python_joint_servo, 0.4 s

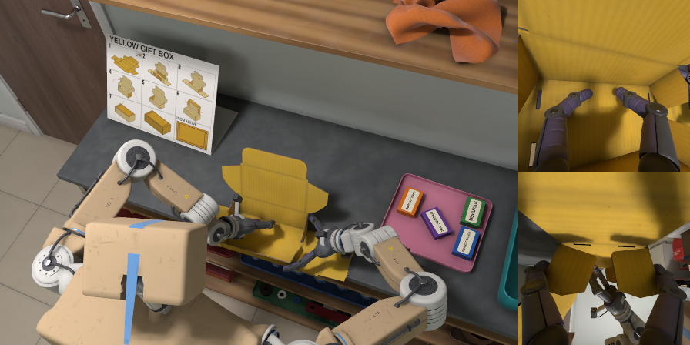R joints 82 40 -106 89 -25 28 -37, 416 -94 35, -4 81 -59, -100 -5 -1, 126, tips 0 -86 138, 0 80 142. L joints 101 1 -126 108 -42 -45 -70, 447 19 26, 62 -29 -73, 5 -91 40, 34, tips 0 26 146, 0 -25 146. Torso joints 412. Base. Camera -177 -414 1397, 47 31 -83, 40 -91 -11
right.servo_j([1.428, 0.696, -1.858, 1.551, -0.441, 0.493, -0.641])
right.gripper.move(0.126)
right.move_thumb(0.000, -0.086, 0.138)
right.move_index(0.000, 0.080, 0.142)
left.servo_j([1.760, 0.012, -2.205, 1.882, -0.733, -0.779, -1.225])
left.gripper.move(0.034)
left.move_thumb(0.000, 0.026, 0.146)
left.move_index(0.000, -0.025, 0.146)
torso.move(0.412)
base.move(0.000, 0.000, 0.000)

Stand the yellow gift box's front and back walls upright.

right.servo_j([1.447, 0.709, -1.852, 1.569, -0.454, 0.497, -0.629])
right.move_thumb(0.000, -0.077, 0.143)
right.move_index(0.000, 0.072, 0.146)
left.servo_j([1.743, 0.020, -2.220, 1.870, -0.699, -0.775, -1.251])
left.gripper.move(0.069)
left.move_index(0.000, -0.060, 0.148)
